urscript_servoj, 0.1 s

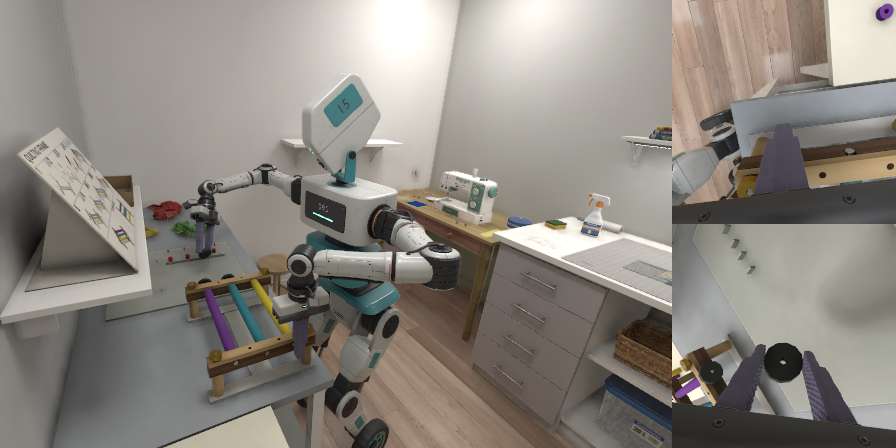R joints 88 100 -93 108 -61 63 56, 401 -401 113, 33 50 -80, -74 -39 -55, 46. L joints 101 56 -102 110 -85 86 -49, 433 259 98, 0 0 -100, 98 -22 0, 0. Torso joints 321. Base. Camera 865 800 709, -65 -67 -35, -73 68 7
servoj([1.5370, 1.7437, -1.6229, 1.8769, -1.0576, 1.0940, 0.9735]) # right
rq_move(162) # right
servoj([1.7657, 0.9724, -1.7761, 1.9175, -1.4832, 1.4942, -0.8573]) # left
rq_move(255) # left
set_torso([0.321])
set_base([0.000, 0.000, 0.0000])

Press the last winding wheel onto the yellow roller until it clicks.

servoj([1.5758, 1.7609, -1.6714, 1.9514, -1.0236, 1.0866, 1.1475]) # right
rq_move(181) # right
servoj([1.7729, 0.9713, -1.7839, 1.9172, -1.4798, 1.4910, -0.8578]) # left
rq_move(254) # left
set_base([0.000, 0.000, -0.0001])
